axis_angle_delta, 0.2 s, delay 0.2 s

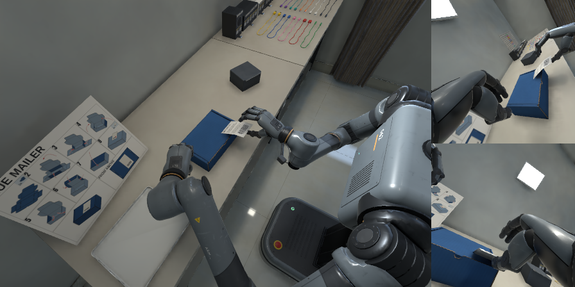R 496 -50 938, 79 -2 -62, 60 -19 78, 44, tips 17 15 124, 26 75 125, 6 75 125, -15 75 121. L 578 203 983, 21 -34 -92, -50 77 -40, 21, tips 17 -28 124, 25 -66 125, 6 -65 125, -14 -66 121. Base. Camera 320 418 1565, 31 -45 -84, -85 -52 -4

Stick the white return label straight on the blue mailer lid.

right position: 0.2 0.0 -0.1; gripper: 3.3; thumb: 0.0 0.1 0.0; index: 0.0 -0.9 0.0; middle: 0.0 -1.0 0.0; ring: 0.0 -0.9 0.0
left position: 0.1 -0.1 0.0; gripper: 2.1; thumb: 0.0 0.0 0.1; index: 0.0 0.0 0.0; ring: 0.0 0.0 0.0
base: 0.0 0.0 0.0
